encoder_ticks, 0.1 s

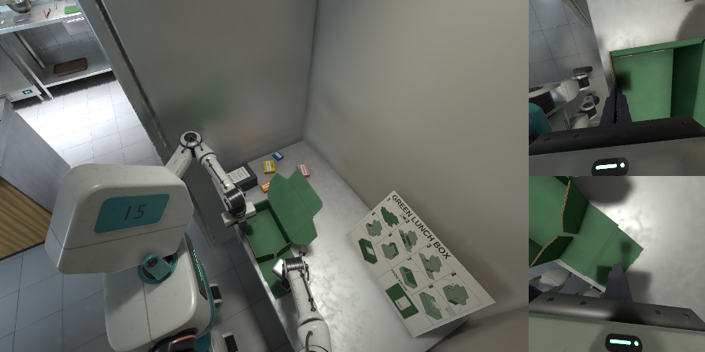R joints 112 26 -127 110 103 -54 45, 410 -99 31, 1 9 -100, 47 -88 -8, 0. L joints 96 51 -104 131 85 -80 -10, 335 183 52, 2 0 -100, 100 0 2, 2. Torso joints 399. Base. Camera 252 -331 1066, 22 58 -78, 91 -41 -4
3322,2347,603,3297,3220,1431,2564,0,3141,2630,863,3542,3019,1135,1938,2,399,0,0,2048

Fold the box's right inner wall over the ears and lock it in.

3307,2397,612,3303,3193,1383,2767,0,3128,2626,854,3525,3015,1144,1931,0,398,0,0,2048
